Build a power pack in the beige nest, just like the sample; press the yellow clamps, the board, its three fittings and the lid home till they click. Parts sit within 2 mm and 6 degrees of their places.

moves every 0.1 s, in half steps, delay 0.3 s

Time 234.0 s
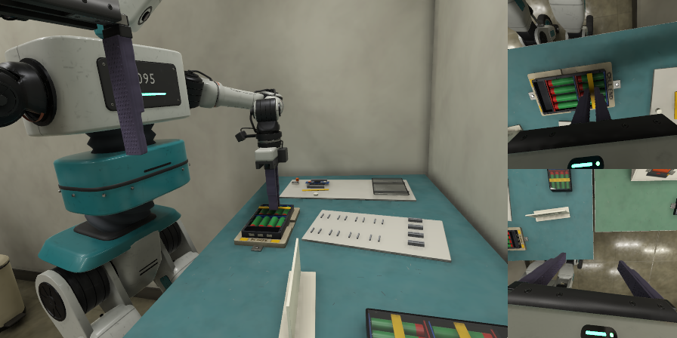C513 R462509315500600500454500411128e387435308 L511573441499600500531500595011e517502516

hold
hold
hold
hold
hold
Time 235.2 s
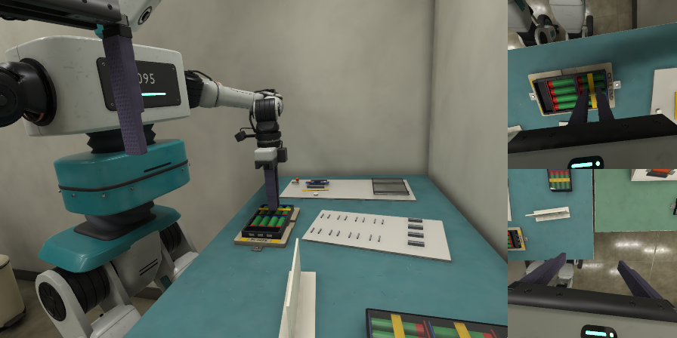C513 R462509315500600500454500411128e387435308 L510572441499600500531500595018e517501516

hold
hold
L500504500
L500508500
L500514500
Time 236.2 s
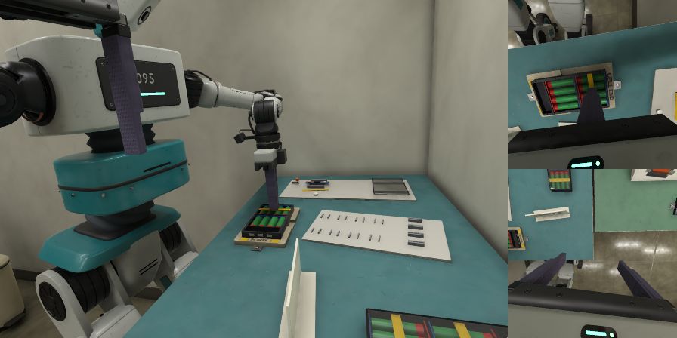C513 R461509315500600500454500411128e387435308 L510573441501600500531500595000e517502516

hold
L500498500
L503474503500504502500
L522454523500520500500
L540450552500538500500
L559466576500556500500
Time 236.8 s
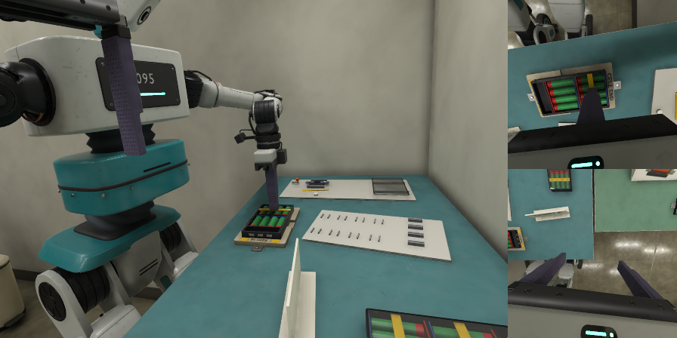C513 R461509315500600500454500411128e387435308 L510573441500600500531500595000e517502516

L575482590498568500540
L579492597500574500540
L579500599500576500540
L581508599500576500540
L579514597500576498540
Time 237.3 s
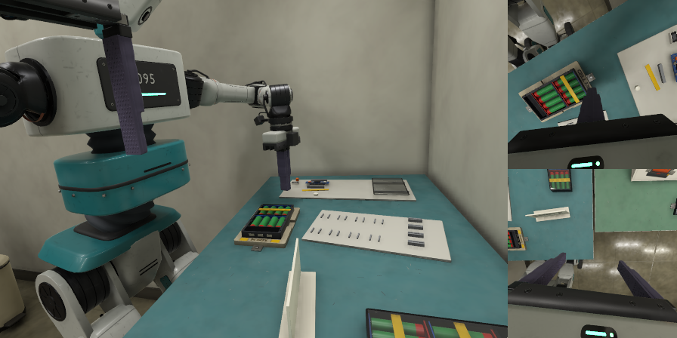C513 R462509315500600500454500411128e387435308 L523563456500600500566501575000e507492530

L568522584500576498540
L555526569500574498540
L537526545500562498537
L521526525500544498500
L510518512502524498500
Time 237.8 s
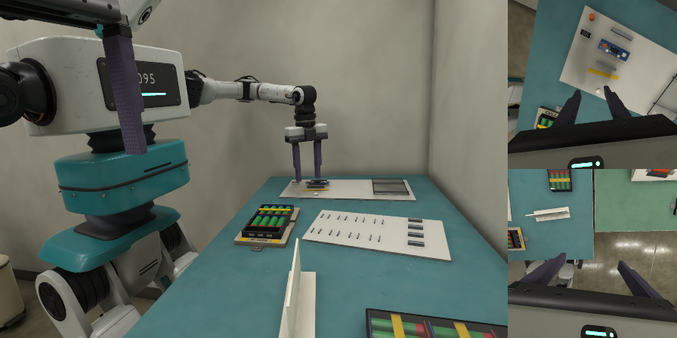C513 R462509315500600500454500411128e387435308 L544566483499600499599501514067e496486539

L503510505502510498500
L502506500500504500500
hold
hold
hold
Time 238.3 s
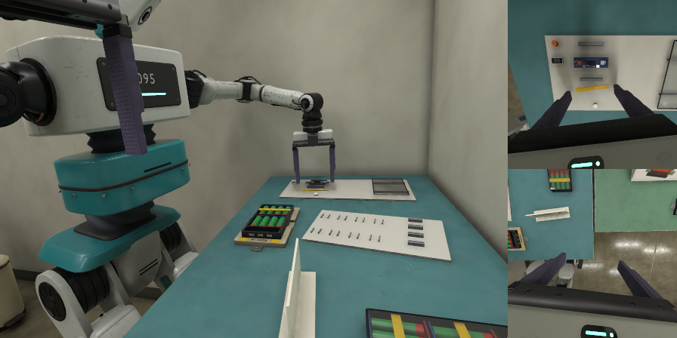C513 R462509315500600500454500411128e387435308 L549571490500600500598500479104e495487539

L498508498
L498518500
L498524500
L500524500
L500520500
L500514500
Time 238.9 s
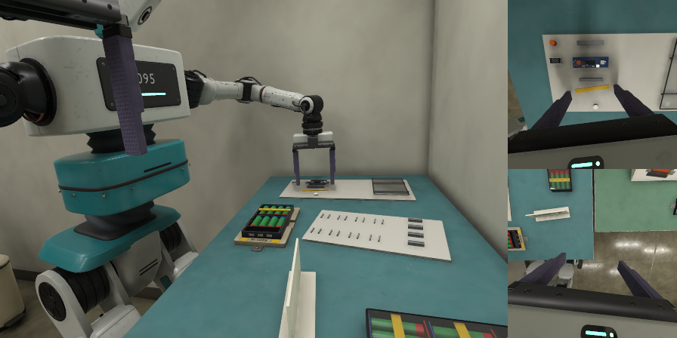C513 R462509315500600500454500411128e387435308 L549574490500600500598500478104e496487539

L500508500
L500504500500500498483
hold
hold
hold
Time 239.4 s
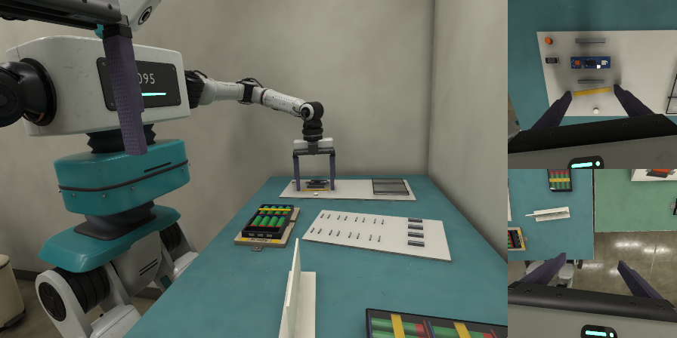C513 R462509315500600500454500411128e387435308 L549578490499600500598500478104e497488538

L500496500
L500476500
L498452498
L484446478
L467454452500502502500
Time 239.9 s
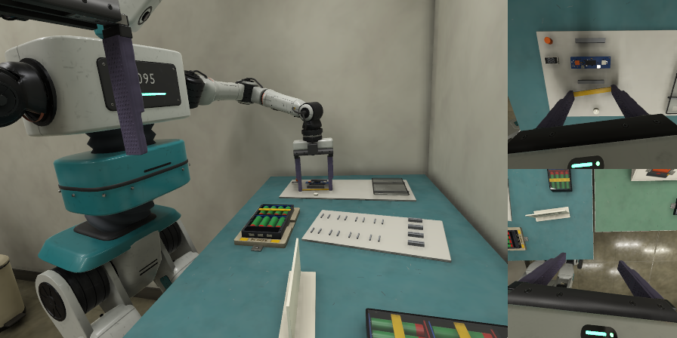C513 R462509315500600500454500411128e387435308 L549578490500600500598500478091e496488539

L452468428
L441478414500504502500
L436486408e538512474
L436490406500504500500
L438492407500504500500
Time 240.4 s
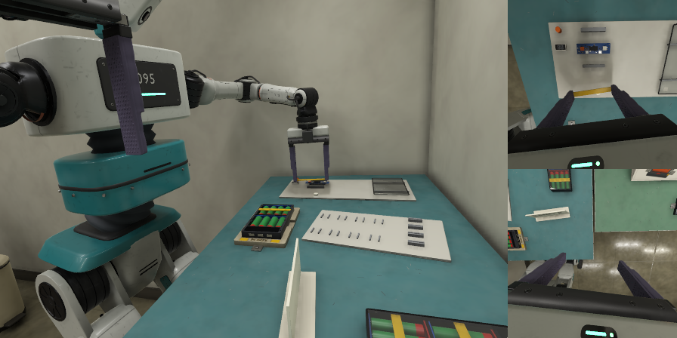C513 R462509315500600500454500411128e387435308 L543566480500600500597500477091e497487539

L436498408500504502500
L436502408500504502500
L436504406
L436508406500504500500
L438512409
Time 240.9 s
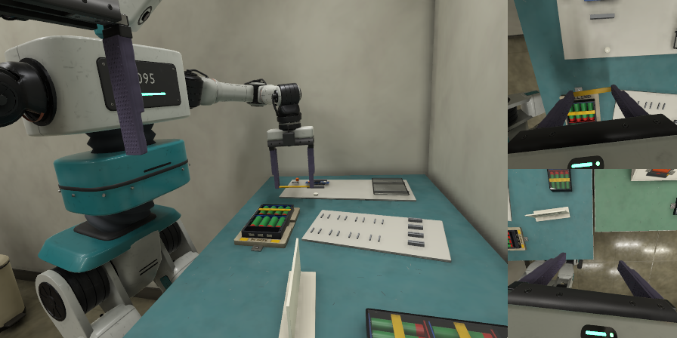C513 R462509315500600500454500411128e387435308 L526564455500600500597500474091e509492528

L445518421498504502500e537526414
L457520435498504502500
L470520457
L483520476500502500500
L492514488
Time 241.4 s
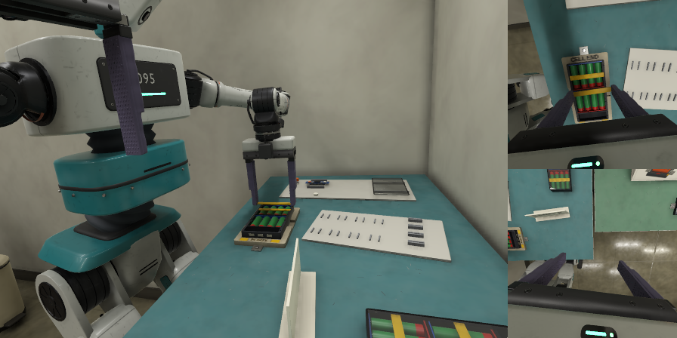C513 R462509315500600500454500411128e387435308 L509566430500600501596500471091e523502503

L499508496
L500504500
hold
hold
hold
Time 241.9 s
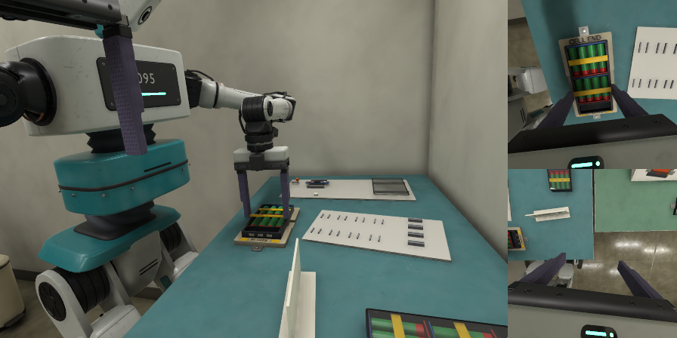C513 R462509315500600500454500411128e387435308 L504571423500600500595500469091e525506495

hold
L500504498
L500508498500502500500
L500510498
L500508498
hold
L500502500500500500510
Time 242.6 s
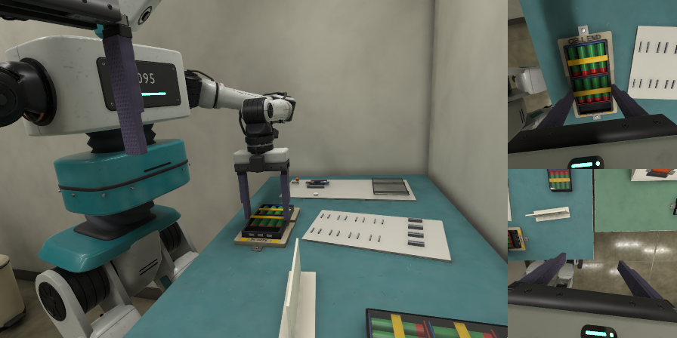C513 R462509315500600500454500411128e387435308 L504572423500600500595500469091e525506495

L500502500500500500507
hold
hold
hold
L500496502
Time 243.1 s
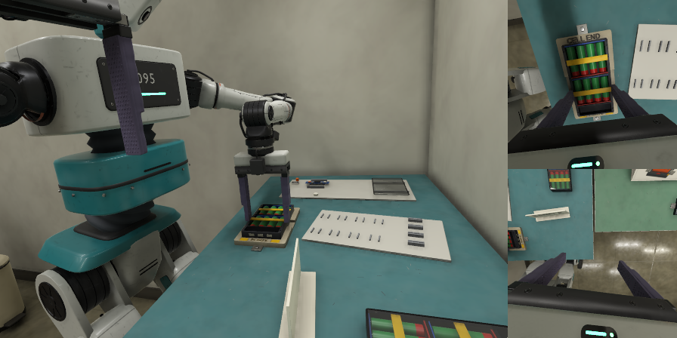C513 R462509315500600500454500411128e387435308 L504573423500600500595500468091e525507495

L501494504
L502494502
hold
hold
L500500500500500500460
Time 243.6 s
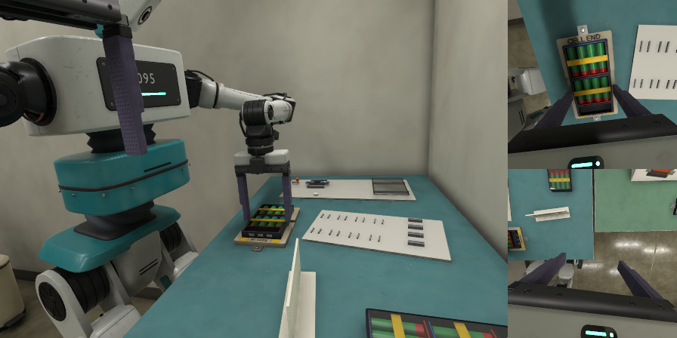C513 R462509315500600500454500411128e387435308 L505572423500600500595500468098e525506495

L500500500500500500460
L500500500500500500460
hold
L500500500500500500460
L500500500500500500460
L500500500500500500460
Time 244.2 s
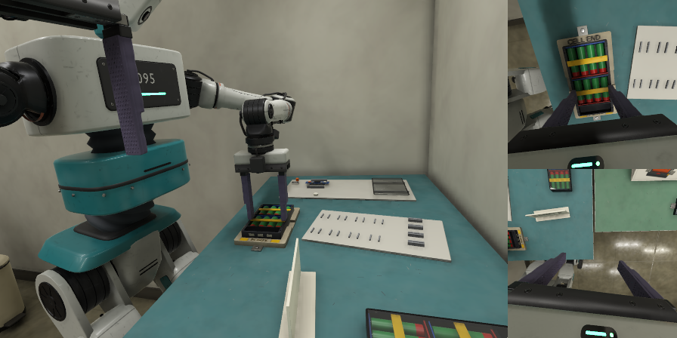C513 R462509315500600500454500411128e387435308 L505572423500600500595500468066e525506495

L500500500500500500460
hold
L500500500500500500461
hold
hold
hold
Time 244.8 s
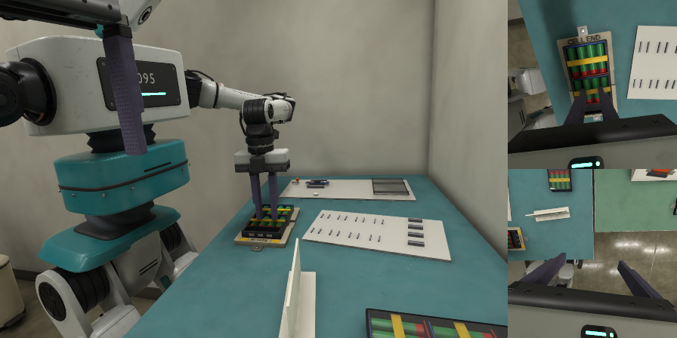C513 R462509315500600500454500411128e387435308 L505572423500600500595500468018e525506495

L500504500
L500508500
L500514500
L500516500
L500520500
L500524500
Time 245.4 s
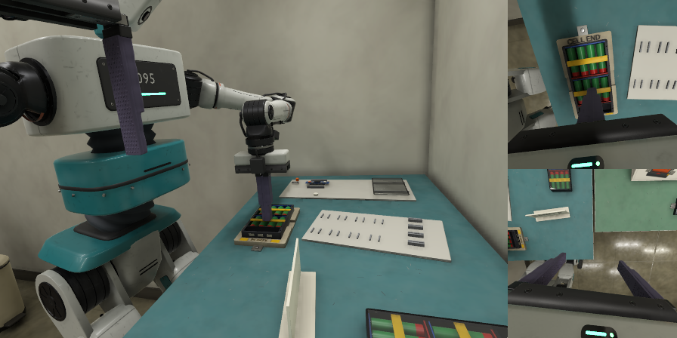C513 R462509315500600500454500411128e387435308 L505573423500600500595500468000e525506495

L500524500
hold
hold
L500500500
L501476504500498502500
L515458526498488500500
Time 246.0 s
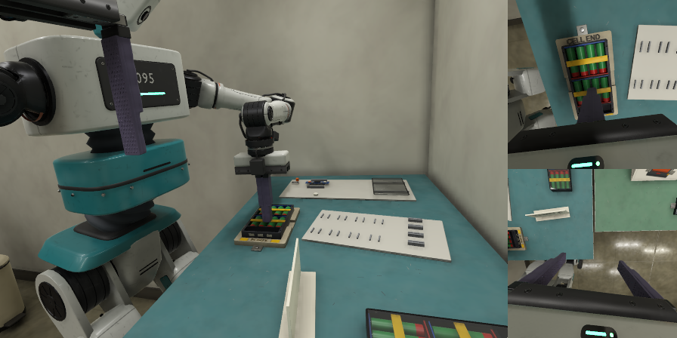C513 R461509315500600500454500411128e387435308 L505573423501600500595500468000e525507495

L531456554498474500500
L547468578500462500500
L558480592502454500537
L560488599502452500500
L560492599500452500500
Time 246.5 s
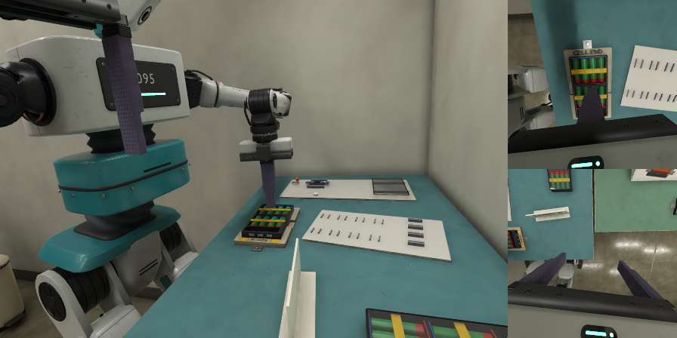C513 R462509315500600500454500411128e387435308 L509565431500600499598500482000e523502503

L560496599500452500500
L562500599500452500500
L560502599502450500500
L560504599502450500500
L562506599500452498500
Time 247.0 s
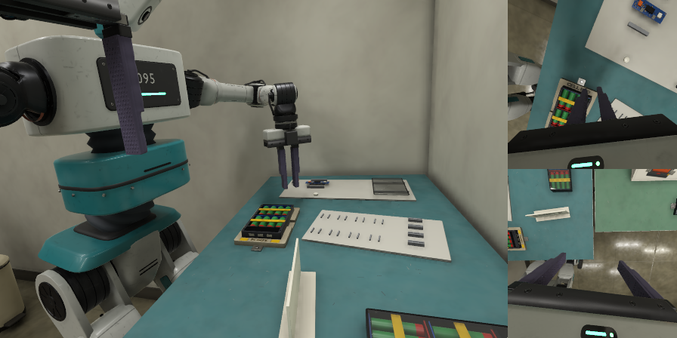C513 R462509315500600500454500411128e387435308 L526563459500600499596501527034e507492529

L562508599500452498500
L560512599502452500500
L559516597502452500500
L553520585500452498500
L543522569500452498500
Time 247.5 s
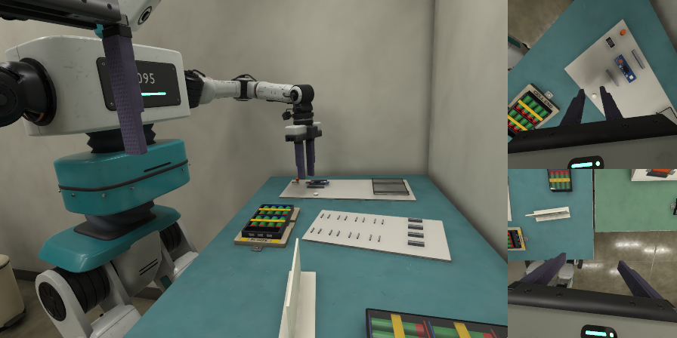C513 R462509315500600500454500411128e387435308 L543564486500600499573501568037e493485541

L529522547502460498500
L518520529502472498500
L509514514500486498500
L503508505500494500500
L500504500
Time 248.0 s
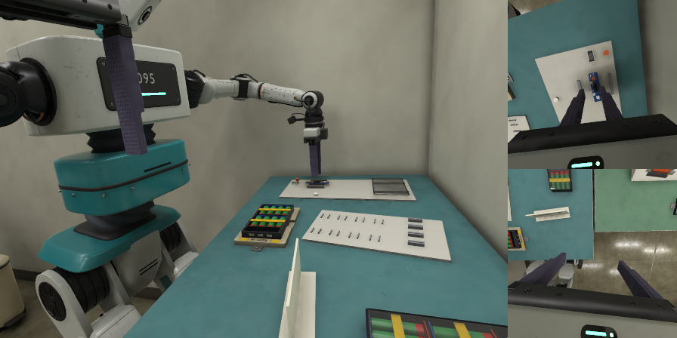C513 R462509315500600500454500411128e387435308 L554570505499600500539501592037e491484542

hold
L500502500
hold
hold
hold
L500508500
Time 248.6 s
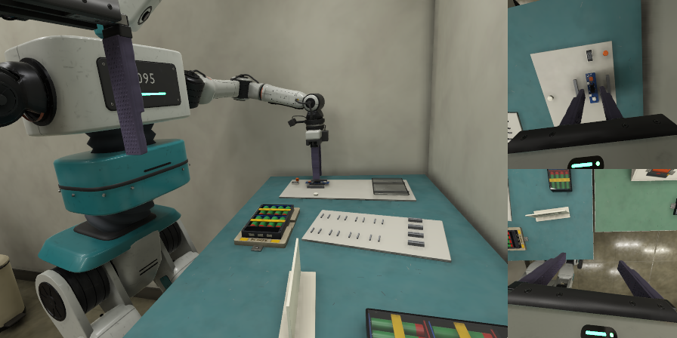C513 R462509315500600500454500411128e387435308 L555572506500600500535500594037e492484542

L498518502
L498520502
L500518502
L502512500500500498500
L500506500500500498483
hold
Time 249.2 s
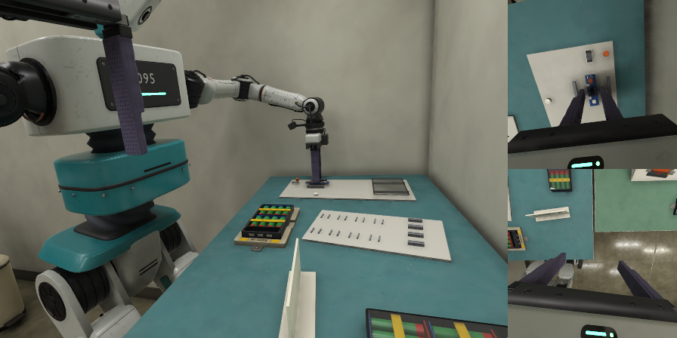C513 R462509315500600500454500411128e387435308 L555575506500600500535501594037e492485541

hold
hold
hold
hold
L500496500
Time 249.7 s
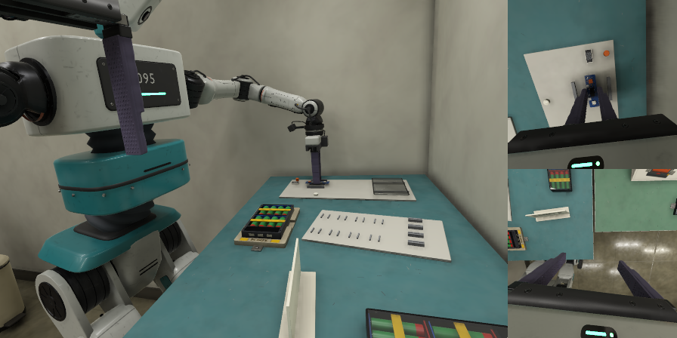C513 R462509315500600500454500411128e387435308 L555576507500600500535500594024e492485541

L500482500
L499464496
L486458472
L469460446502500502500
L455468423
L445478406502498502500
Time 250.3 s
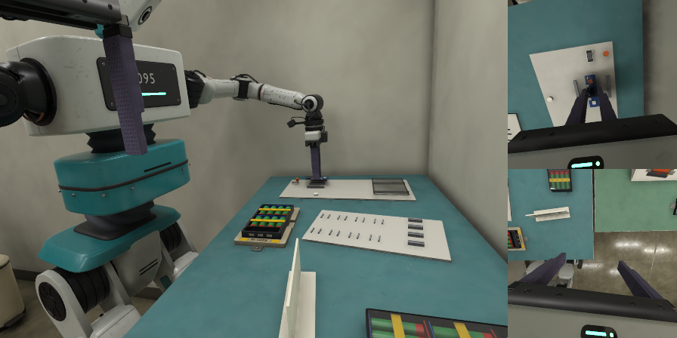C513 R462509315500600500454500411128e387435308 L554571505501600500535500594024e491484542

L441484401502498502500
L442488399502500502500
L442492399502500502500e548524467
L442494399502498502500e556522457
L442496399502498502500e560528448
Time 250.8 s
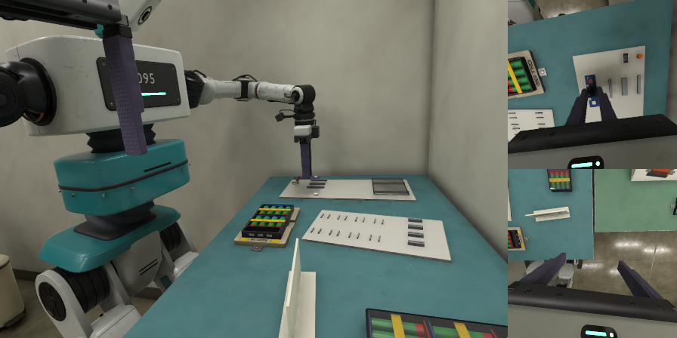C513 R462509315500600500454500411128e387435308 L541564482500600502534498594024e494485540

L440498399e563534434
L440500399501500504500e565534424
L442500399502498502500
L442502399502498502500
L442506399
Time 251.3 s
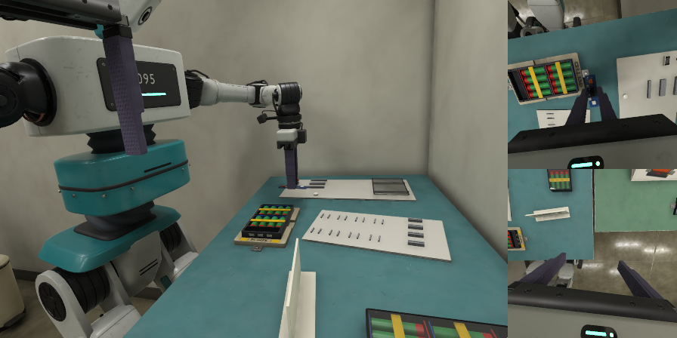C513 R462509315500600500454500411128e387435308 L524563454498600504533497594024e509493527

L442510399502500502500
L443512402502498502500
L452514412
L458518430500500502500
L472520451500500502500
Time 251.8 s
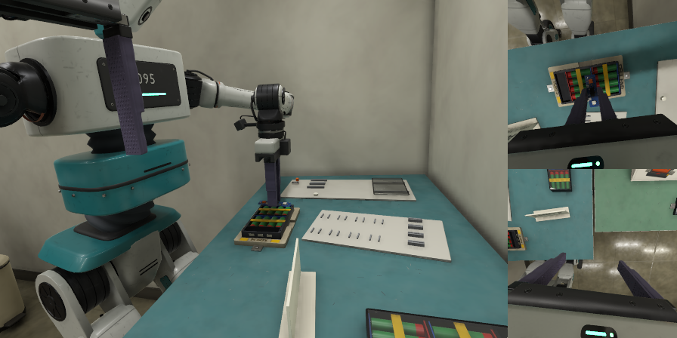C513 R462509315500600500454500411128e387435308 L509564426496600506533495594024e525503499

L484518472
L491512486
L497506495500500500500
L500504498
hold
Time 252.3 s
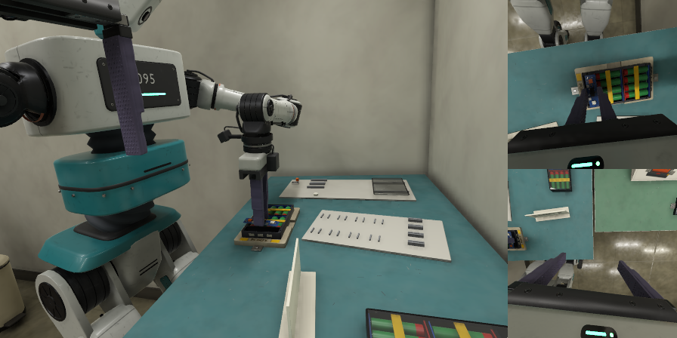C513 R462509315500600500454500411128e387435308 L500569412495600507532495595024e527509478

hold
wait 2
L500506500
L500512500500498498500
L500512502
L500508500
